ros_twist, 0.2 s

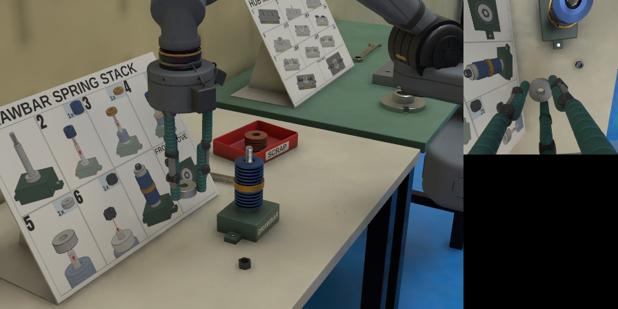R 493 323 126, 0 1 -100, -81 -59 -1, 41. Camera -71 1151 631, 45 -79 -41, -87 -50 0

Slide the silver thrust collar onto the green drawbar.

twist: {linear: {x: -0.025, y: -0.052, z: 0.198}, angular: {x: 0.00, y: 0.00, z: 0.00}}
gripper: {position: 0.002}
